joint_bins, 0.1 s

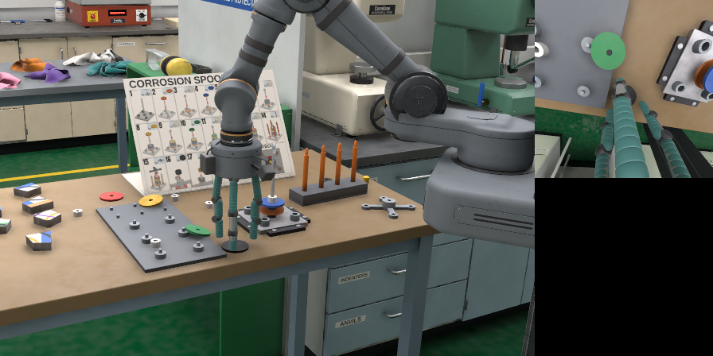R joints 3 -22 41 116 -6 26 -6, 534 98 826, -1 0 -100, 31 -95 0, 66. Torso joints 754. Camera -2 1298 1401, 34 -88 -32, -93 -37 3

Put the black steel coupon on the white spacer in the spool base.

128 128 132 127 129 124 129 131 128
